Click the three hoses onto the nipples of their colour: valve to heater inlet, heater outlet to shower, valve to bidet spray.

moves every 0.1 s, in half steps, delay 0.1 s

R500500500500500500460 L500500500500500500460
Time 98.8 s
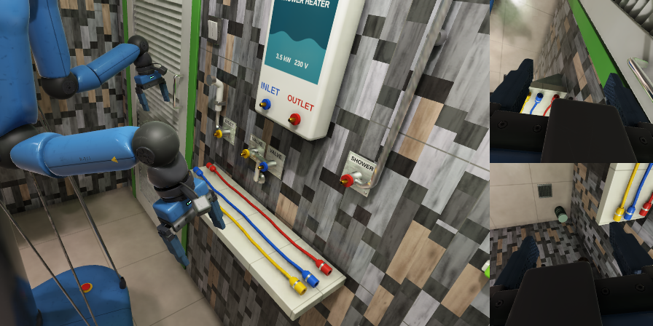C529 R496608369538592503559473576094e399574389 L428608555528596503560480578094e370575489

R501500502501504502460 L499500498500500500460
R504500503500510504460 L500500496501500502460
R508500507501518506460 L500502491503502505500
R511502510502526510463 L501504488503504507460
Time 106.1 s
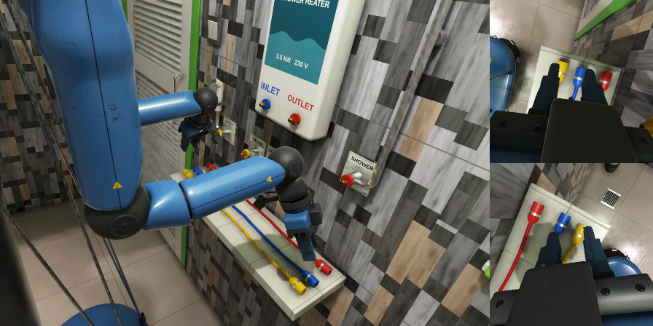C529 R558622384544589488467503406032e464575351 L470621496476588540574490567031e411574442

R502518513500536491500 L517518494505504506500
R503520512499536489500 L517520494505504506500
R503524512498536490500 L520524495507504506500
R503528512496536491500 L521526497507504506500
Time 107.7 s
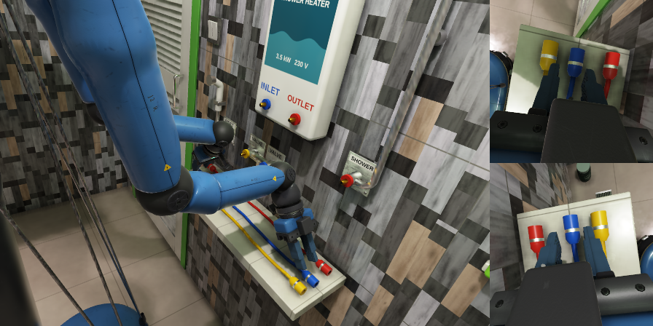C529 R562638390542581460422509438032e478572364 L480638495470582549578492561031e423571444

R516530488 L495532536
R514532487 L493532528
R513528490 L492530517
R509522491 L494524510
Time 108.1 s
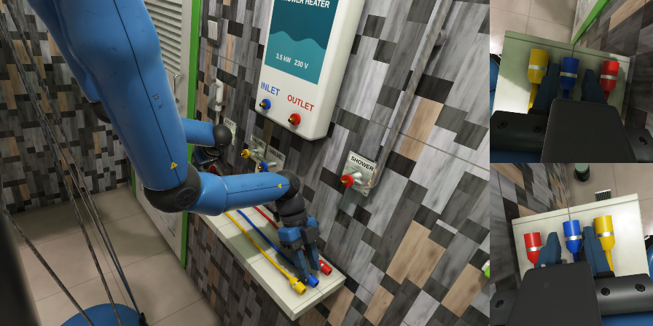C529 R565645388540582459421509440032e482571366 L479645501470582550579492561031e426570447

R504516494 L496516506
R501510497 L499508503
R502506499 L500504500
L500502500
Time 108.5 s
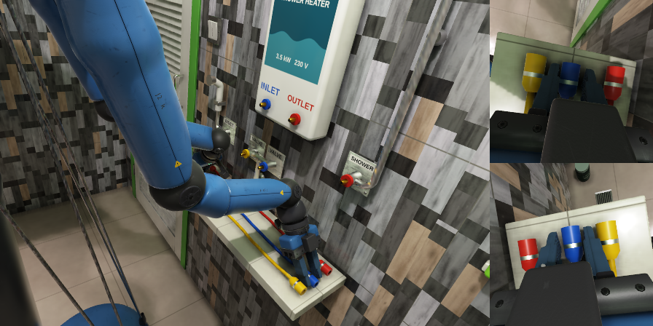C529 R566648387540582459421509440032e483570366 L478648503470582550579492561031e427569447

R500500500
hold
R500500500500500500468 L500500500500502500468
hold
hold
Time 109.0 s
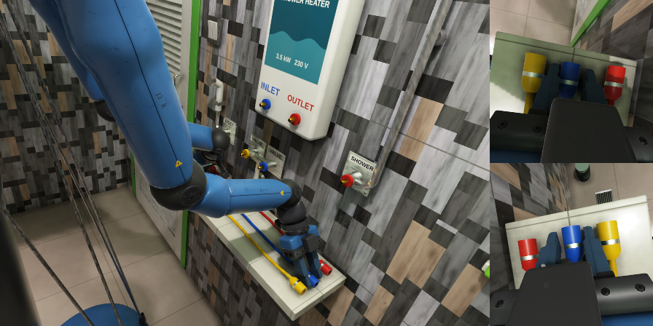C529 R566648387540582459421509440032e483570366 L478648503471582550579492560031e426569447

hold
hold
hold
hold
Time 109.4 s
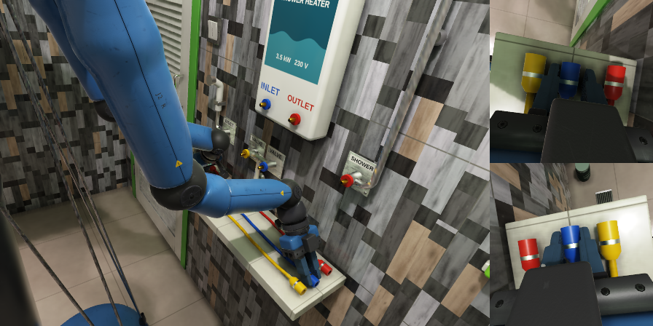C529 R566648387540582459421509440023e483570366 L478648503471582550579492560031e426569447

hold
hold
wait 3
R494482496 L496482495
R488460493500498500500 L489460492
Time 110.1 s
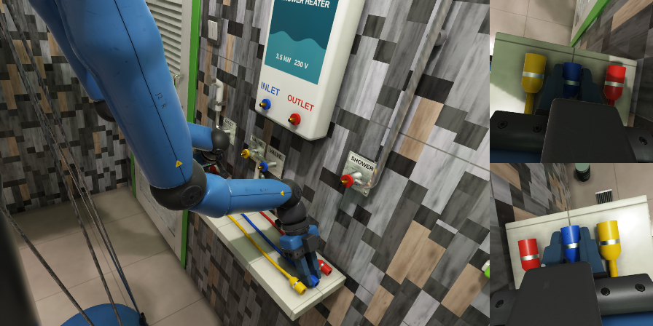C529 R566648387540582459421509440023e482571365 L478648503471582550579492560022e425570447

R481434489502494499500 L482434484502506499500
R474414483501490497500 L476412478502512499500
R468408484501484497500 L476404474501518497500
R463414493501476497500 L481406469503524496500
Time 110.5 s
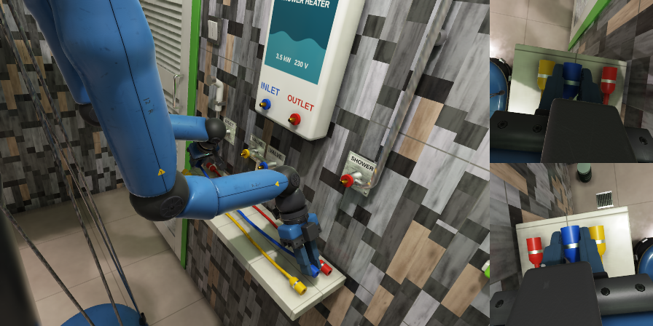C529 R561633384543582463425510435023e471574357 L474632499475582552583490555022e412573442

R462428505503470496500 L490416465505530496500
R460444514505466496500 L500428462505534496500
R461458521506464495500 L507438459504536494500
R460466523506462495500 L510444460502536495500
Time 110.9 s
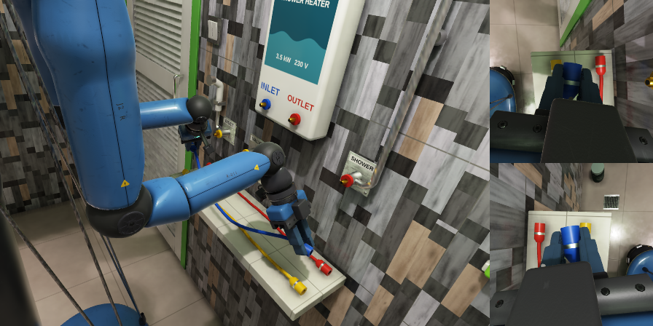C529 R553618386553582477442514420023e459575348 L473615491492581558593486534022e399575437

R460472528506462495500 L512450459501536493500
R461476530507464497500 L515452457501536493500
R463480533506464499500 L519452456501538493500
R462484536506464499500 L522452457501538493500
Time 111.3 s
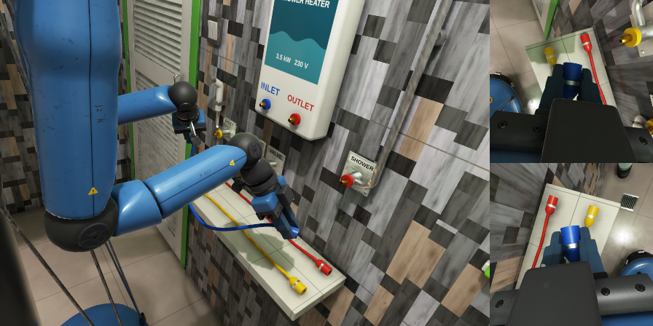C529 R544612392559581496467520408023e450574339 L476603481512580558598480506022e391575436

R462488540508462498500 L525450455499536494500
R463490544508462498500 L526450452499536494500
R463492548506464499500 L530450451499536494500
R462496551505464502500 L533448449497536495500
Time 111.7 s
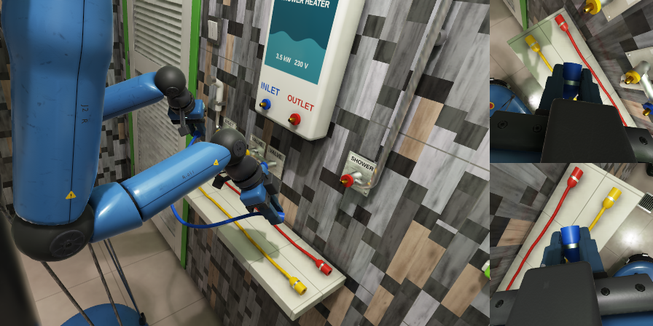C529 R536609401558579517495525403023e446572334 L481593471532579552595475479022e388574436

R464502555505462502500 L537446447497538495500
R464506559505462502500 L541446445497538495500
R464506564505462502500 L546448443496536495500
R463506571505462502500 L550446441496536497500
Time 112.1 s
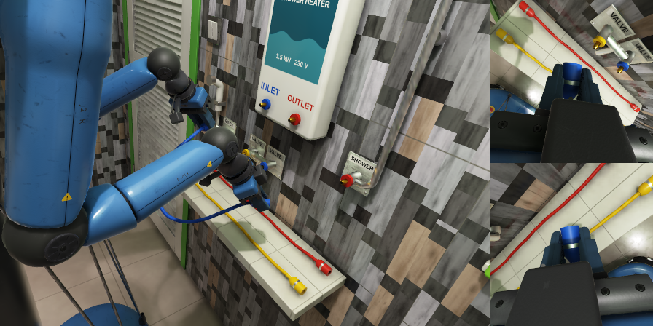C529 R527610414550579536522528407023e447572333 L489581459548578539584471454022e393575436

R463506582505464502500 L556444440499536498500
R465504590503464501500 L562444440500536500500
R468504595501466502500 L566448444501534502500
R472504595501470502500 L565454451501530502500
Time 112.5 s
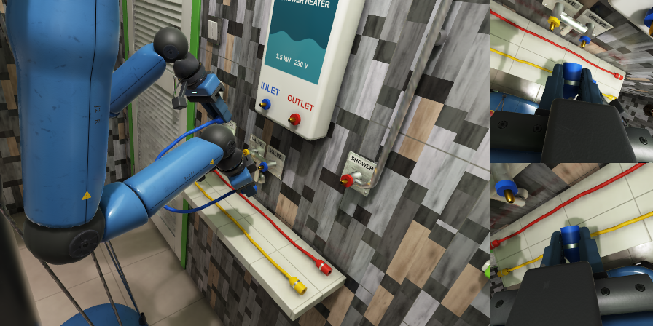C529 R519611432538578550546531417023e454574339 L502568446558578524568471433022e410574435

R479502576500480500500 L552466464501520502500
R486500551500488500500 L535476477501512502500
R491498524 L516488488
R496498506
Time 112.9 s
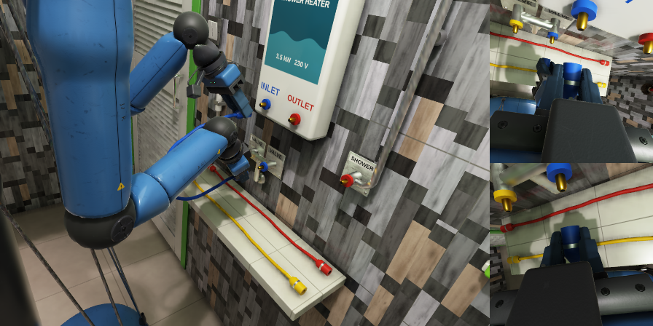C529 R516612447530578554557531424023e459575346 L513562439559579517559472424022e421572434

L497498499
hold
hold
hold
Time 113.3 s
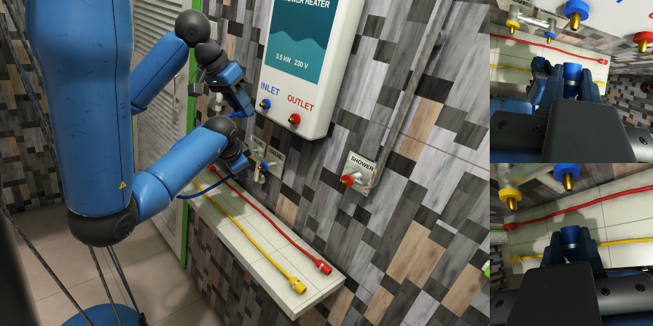C529 R515612447530578554557531424023e459575346 L512562439559579517559472424022e421572434

R523488502500498500500 L509490518
R542478504 L514480535500502500500
R540484510 L520484533
R528496513 L522496523
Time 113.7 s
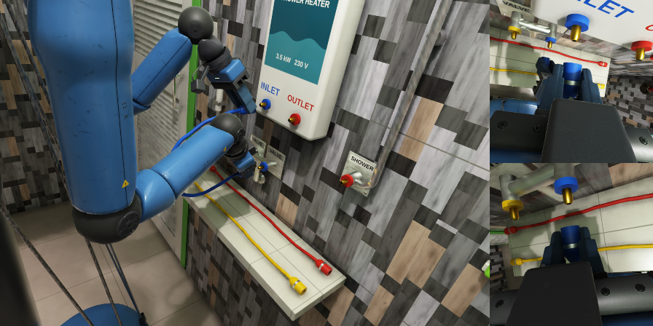C529 R521609448530578555558531424023e461575350 L514559443559579516558472423022e425570436

R520500515 L521500517
R518498514 L518498514
R517498512 L515498513
R514498511 L514498511502498499500
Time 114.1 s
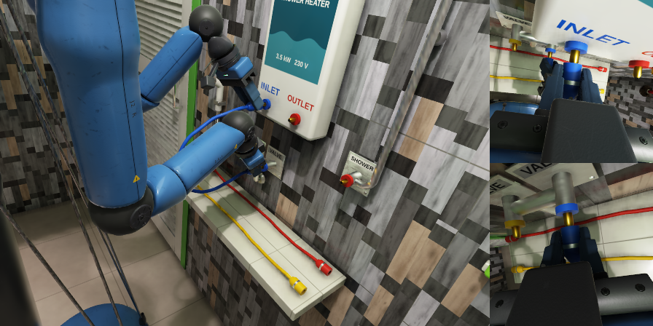C529 R526609451530578555558531424023e464575354 L519559447559579516558472423022e428569437

R510500506 L511500508
hold
hold
R518504514 L518504514
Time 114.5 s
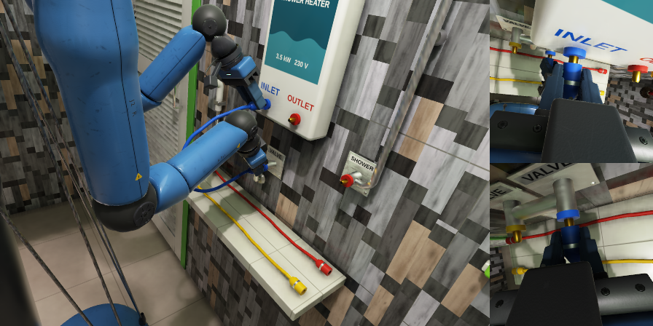C529 R526609451529579555558531424023e465575355 L520559447559579517558473423022e429569437

R528506522503502496500 L528508522501498497500
R531510523 L532512525503498496500
R537514527503502496500 L538514529
R541516531503502496500 L543518530503498496500
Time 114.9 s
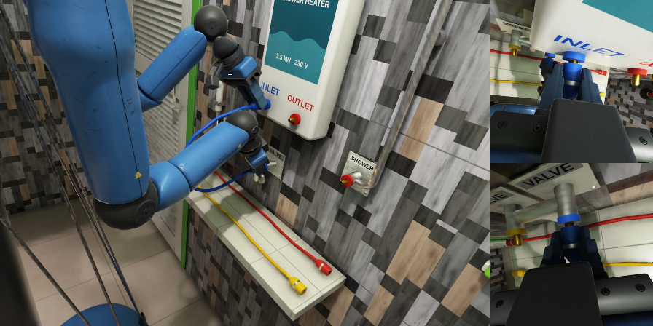C529 R527609452530578555558531425023e466574357 L521559448560578518558473423022e430568438

R545518534 L547520533
R539520530 L541520531
R539520530503504496500
hold
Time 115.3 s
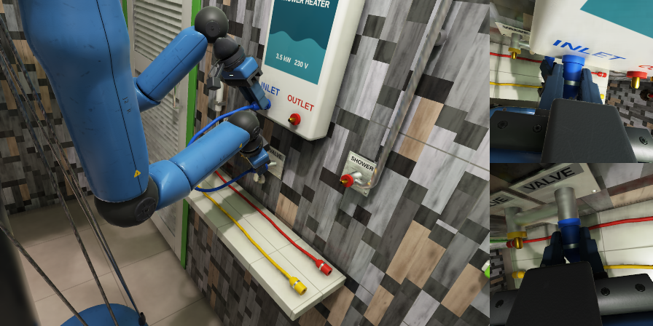C529 R528609453530578555558531425023e467574358 L522559449560578518558473423022e431568438

hold
R527514520501502497500 L530514521499498498500
R516508510500500500500 L517508512498498501500
R504502503 L504502505498500501500
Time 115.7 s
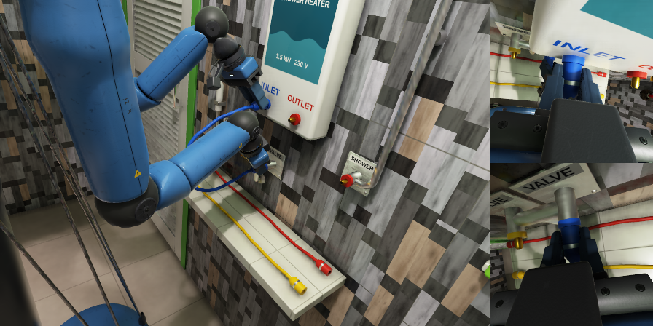C529 R528609453530578555558531425023e466574357 L522559449560578517558473423022e431569438

R496498495498500501500 L496498497
R496496495 L495498498500500500500
hold
hold
